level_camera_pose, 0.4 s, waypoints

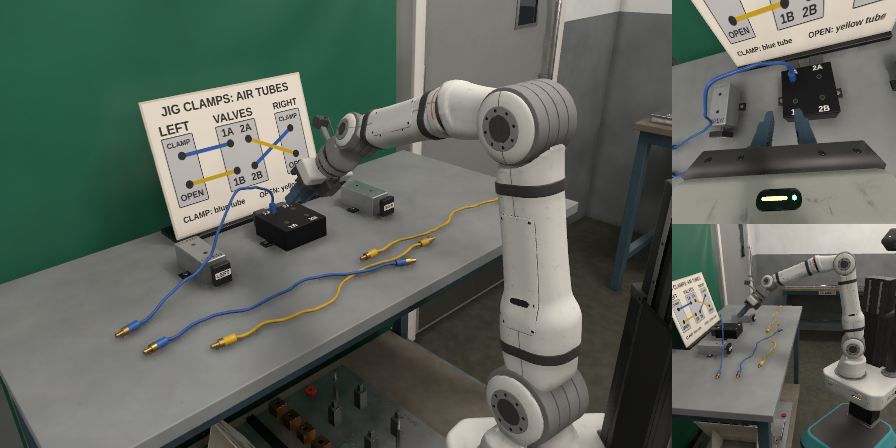R -94 468 1114, -57 71 42, 73 19 66, 28. Base. Camera 598, -1 43 90, 100 3 0
R477617528443571542573519566028 B500500500

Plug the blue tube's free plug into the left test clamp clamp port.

R463619512456588519588538530028
